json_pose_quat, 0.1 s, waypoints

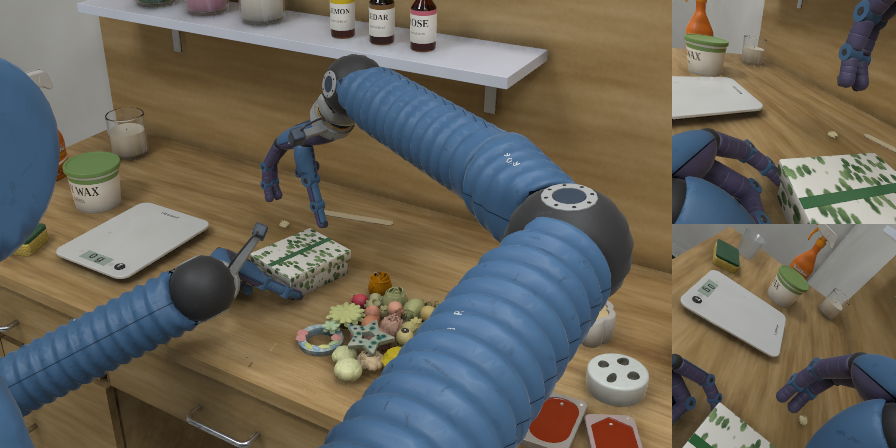R 829 258 134, -9 4 -100, 28 96 1, 105, tips 15 -19 141, 24 101 142, 6 101 142, -9 32 71. L 783 278 18, 79 -22 -58, -27 -96 0, 65, tips 14 14 141, 15 -98 142, 7 -35 75, -8 -32 66. Camera -115 -473 743, 72 50 -47, 56 -83 -3
{"right": {"position": [0.829, 0.258, 0.134], "rotation": [0.045, -0.139, -0.989, -0.012], "gripper": 0.105, "thumb": [0.015, -0.019, 0.141], "index": [0.024, 0.101, 0.142], "middle": [0.006, 0.101, 0.142], "ring": [-0.009, 0.032, 0.071]}, "left": {"position": [0.783, 0.278, 0.018], "rotation": [0.061, 0.879, -0.120, 0.457], "gripper": 0.065, "thumb": [0.014, 0.014, 0.141], "index": [0.015, -0.098, 0.142], "middle": [0.007, -0.035, 0.075], "ring": [-0.008, -0.032, 0.066]}}

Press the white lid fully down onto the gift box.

{"right": {"position": [0.824, 0.254, 0.153], "rotation": [0.046, -0.139, -0.989, -0.011], "gripper": 0.106, "index": [0.024, 0.100, 0.142], "middle": [0.006, 0.102, 0.143], "ring": [-0.009, 0.032, 0.070]}, "left": {"position": [0.759, 0.286, 0.029], "rotation": [0.062, 0.881, -0.119, 0.454], "gripper": 0.075, "thumb": [0.015, 0.021, 0.141], "index": [0.015, -0.105, 0.142], "middle": [0.007, -0.035, 0.078], "ring": [-0.008, -0.031, 0.068]}}
